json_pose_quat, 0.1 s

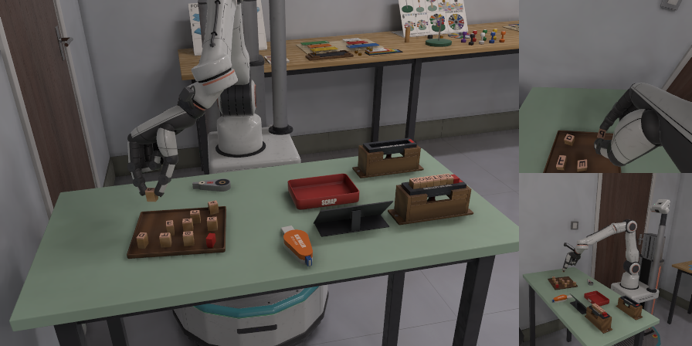R 579 -235 106, 37 -14 -92, -37 -93 -1, 5, tips 21 46 176, 23 84 178, 9 62 95, -14 58 85, -30 57 76. Camera 1561 -75 610, -89 8 -45, 11 99 -5
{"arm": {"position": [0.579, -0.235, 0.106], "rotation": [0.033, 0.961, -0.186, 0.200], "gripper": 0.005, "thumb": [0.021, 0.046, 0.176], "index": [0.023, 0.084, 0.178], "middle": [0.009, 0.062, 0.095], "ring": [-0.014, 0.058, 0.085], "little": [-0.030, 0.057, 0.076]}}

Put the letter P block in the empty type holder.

{"arm": {"position": [0.572, -0.215, 0.142], "rotation": [0.021, 0.971, -0.118, 0.207], "gripper": 0.000, "thumb": [0.022, 0.061, 0.172], "index": [0.024, 0.071, 0.173], "middle": [0.009, 0.062, 0.092], "ring": [-0.014, 0.058, 0.081], "little": [-0.030, 0.058, 0.074]}}
